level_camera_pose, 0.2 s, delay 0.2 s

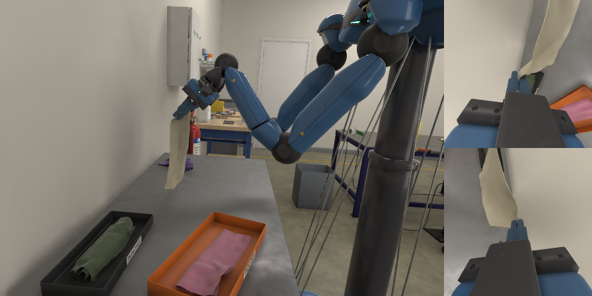R -119 131 1169, -62 64 -45, -74 -67 6, 2. L -137 129 926, -67 74 5, 74 67 -6, 5. Base. Camera 469, 1 24 97, 100 -5 0
R470533542438564455426433506002 L466532482433574505574567494005 B500500500

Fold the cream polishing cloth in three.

R470533542438564455426433506000 L466532482433574505574567494000
